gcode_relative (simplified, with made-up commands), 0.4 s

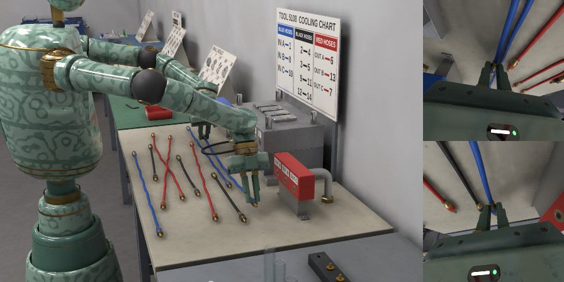R 534 -518 45, 0 -43 -90, 100 -1 0, 14. L 538 88 39, 1 43 -90, -100 1 -1, 14. Base. Camera 128 -1771 656, 22 92 -32, 97 -24 -4

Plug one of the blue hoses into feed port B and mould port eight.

T1 G91 G1 X-56.0 Y10.1 Z18.1 A-0.4 B0.0 C2.7 S0.4
T2 G91 G1 X-57.8 Y9.9 Z20.0 A-0.2 B0.2 C-2.8 S0.0
